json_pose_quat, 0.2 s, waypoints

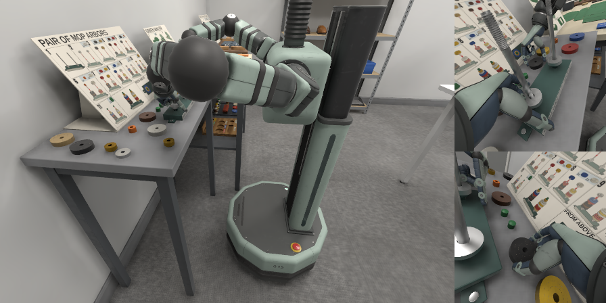R 530 -82 834, -22 32 -92, 82 58 0, 35, tips 12 7 105, 13 70 106, 5 38 54, -9 35 48. L 442 63 859, -28 -41 -87, -82 57 0, 59, tips 13 10 103, 13 -87 105, 5 -37 62, -8 -34 56. Base. Camera 177 740 1150, 9 -81 -57, -99 -11 0
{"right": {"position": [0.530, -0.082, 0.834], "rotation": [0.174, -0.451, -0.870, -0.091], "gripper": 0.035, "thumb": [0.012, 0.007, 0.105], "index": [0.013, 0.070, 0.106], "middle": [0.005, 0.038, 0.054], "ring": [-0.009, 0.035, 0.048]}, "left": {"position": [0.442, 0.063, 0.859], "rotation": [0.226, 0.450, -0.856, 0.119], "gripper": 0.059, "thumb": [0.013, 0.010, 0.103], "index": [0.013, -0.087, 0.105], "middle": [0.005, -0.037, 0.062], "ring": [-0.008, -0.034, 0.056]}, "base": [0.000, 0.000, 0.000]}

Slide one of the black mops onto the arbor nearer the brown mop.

{"right": {"position": [0.531, -0.082, 0.843], "rotation": [0.172, -0.453, -0.870, -0.094], "gripper": 0.020, "thumb": [0.013, 0.013, 0.105], "index": [0.013, 0.063, 0.105]}, "left": {"position": [0.450, 0.073, 0.865], "rotation": [0.231, 0.449, -0.855, 0.121], "gripper": 0.056, "thumb": [0.013, 0.008, 0.104], "index": [0.013, -0.086, 0.105]}}
